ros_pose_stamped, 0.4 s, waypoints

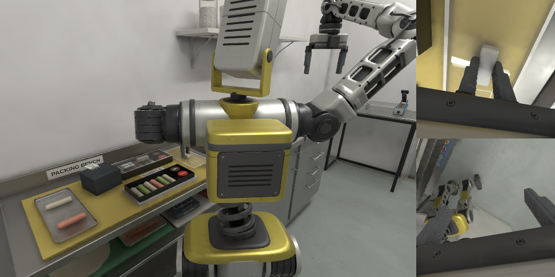R 301 -356 481, 0 0 -100, 0 -100 0, 110. L 593 168 32, 0 1 -100, 66 -75 0, 21. Base. Camera -533 111 537, 94 -6 -35, -6 -100 0
right_pose: {position: {x: 0.3010, y: -0.3560, z: 0.4812}, orientation: {x: 1.000, y: 0.000, z: 0.000, w: 0.000}}
right_gripper: {position: 0.1100}
left_pose: {position: {x: 0.5932, y: 0.1675, z: 0.0318}, orientation: {x: -0.935, y: -0.354, z: -0.003, w: 0.003}}
left_gripper: {position: 0.0212}
base: {forward: 0.0000, left: 0.0000, turn_left: 0.000}

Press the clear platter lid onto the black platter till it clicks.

left_pose: {position: {x: 0.5896, y: 0.1688, z: 0.0640}, orientation: {x: -0.938, y: -0.345, z: -0.004, w: -0.001}}
left_gripper: {position: 0.0156}
